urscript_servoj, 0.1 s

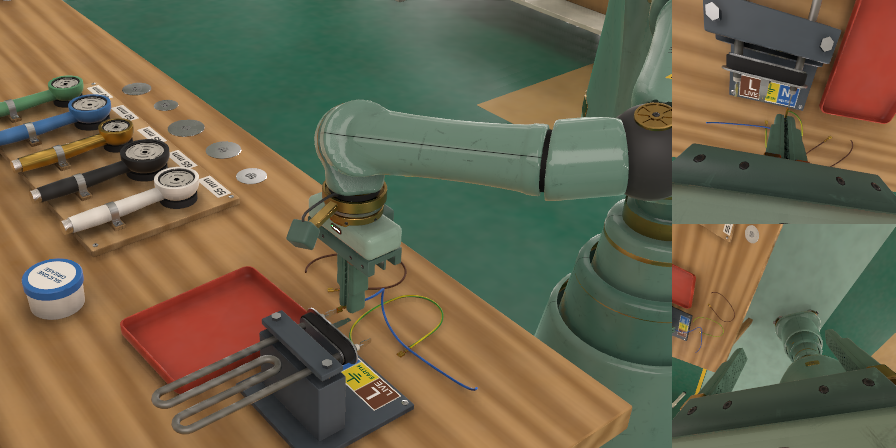R joints 130 0 -93 80 -95 114 -138, 406 66 393, 0 0 -100, 0 -100 0, 110. L joints 37 75 -34 89 -136 104 23, 425 526 98, 0 0 -100, 75 -67 0, 3. Torso joints 325. Camera 281 1353 753, 16 -82 -55, -98 -20 1
servoj([2.2645, -0.0018, -1.6205, 1.3912, -1.6620, 1.9878, -2.4030]) # right
rq_move(0) # right
servoj([0.6430, 1.3031, -0.5903, 1.5615, -2.3720, 1.8201, 0.4086]) # left
rq_move(249) # left
set_torso([0.325])

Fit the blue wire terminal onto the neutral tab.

servoj([2.2644, -0.0038, -1.6212, 1.3883, -1.6620, 1.9883, -2.4043]) # right
servoj([0.6574, 1.2953, -0.5969, 1.5437, -2.3868, 1.8253, 0.3959]) # left
rq_move(254) # left
